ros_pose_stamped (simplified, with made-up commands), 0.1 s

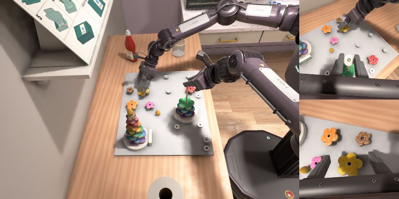R 758 -192 64, 42 45 -79, 43 -86 -26, 86. L 534 -50 233, 54 -45 -71, -64 -77 0, 22. Camera 626 551 856, 8 -63 -77, -100 -4 -7
right_pose: {position: {x: 0.7582, y: -0.1917, z: 0.0639}, orientation: {x: -0.928, y: -0.179, z: -0.264, w: 0.192}}
right_gripper: {position: 0.0859}
left_pose: {position: {x: 0.5338, y: -0.0499, z: 0.2329}, orientation: {x: 0.869, y: -0.314, z: 0.359, w: 0.130}}
left_gripper: {position: 0.0220}

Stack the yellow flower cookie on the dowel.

right_pose: {position: {x: 0.7508, y: -0.1909, z: 0.0482}, orientation: {x: -0.928, y: -0.179, z: -0.264, w: 0.192}}
right_gripper: {position: 0.0819}
left_pose: {position: {x: 0.5338, y: -0.0501, z: 0.2131}, orientation: {x: 0.869, y: -0.314, z: 0.359, w: 0.130}}
left_gripper: {position: 0.0185}
